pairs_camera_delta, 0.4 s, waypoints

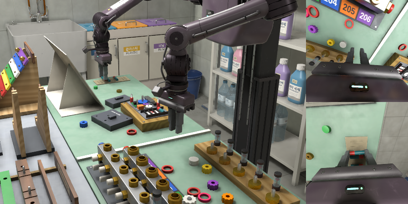R -255 -133 1923, 0 93 37, -49 -32 81, 47. L 71 81 1173, 0 93 37, -67 -27 69, 18. Base. Camera 613, 0 -93 -37

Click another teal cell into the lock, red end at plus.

R: position x=+29 y=-35 z=-71 rotation rx=-0.2 ry=-0.3 rz=-0.3 grip=-10 | L: position x=+0 y=+0 z=+0 rotation rx=+0.0 ry=-0.1 rz=-0.3 | base forward=+0 left=+0 turn_left=+0.0
